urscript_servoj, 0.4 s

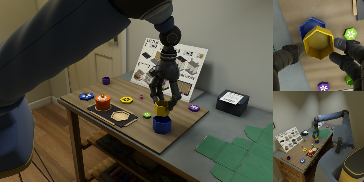R joints 134 36 -121 113 -73 30 60, 692 -196 135, 0 1 -100, -20 98 1, 48, tips 0 -36 177, 15 36 178, -15 33 178. Torso joints 430. Base. Camera 300 -876 545, 33 84 -42, 93 -36 2
servoj([2.3314, 0.6289, -2.1131, 1.9690, -1.2801, 0.5276, 1.0532])
rq_move(174)
set_thumb([0.000, -0.036, 0.177])
set_index([0.015, 0.036, 0.178])
set_middle([-0.015, 0.033, 0.178])
set_torso([0.430])
set_base([0.000, 0.000, 0.0000])

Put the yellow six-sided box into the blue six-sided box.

servoj([2.3308, 0.6450, -2.1189, 1.9804, -1.2822, 0.5169, 1.0466])
rq_move(200)
set_thumb([0.000, -0.034, 0.176])
set_index([0.015, 0.032, 0.177])
set_middle([-0.015, 0.032, 0.178])
set_base([0.000, 0.000, 0.0004])
